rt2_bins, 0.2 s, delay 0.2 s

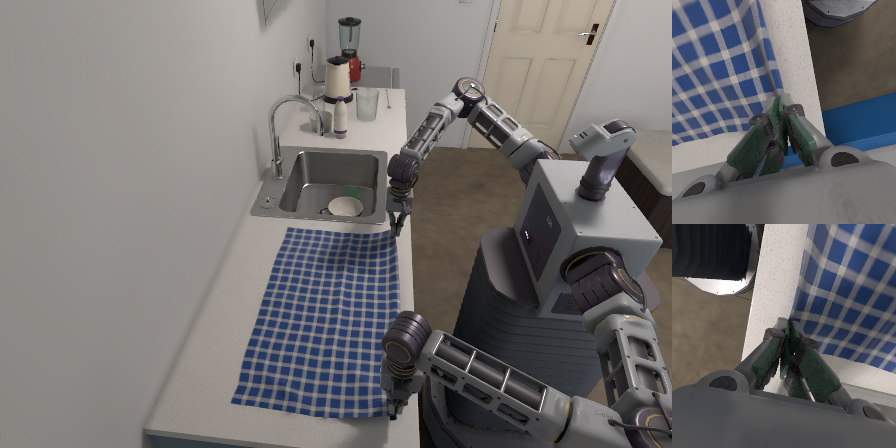R 489 -139 977, 0 0 -100, 100 0 0, 3. L 488 453 977, -1 0 -100, -100 0 1, 3. Camera 566 908 1844, 9 -77 -64, -99 -11 0

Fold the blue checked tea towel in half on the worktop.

0 128 128 134 128 128 128 243 127 128 134 128 128 128 242
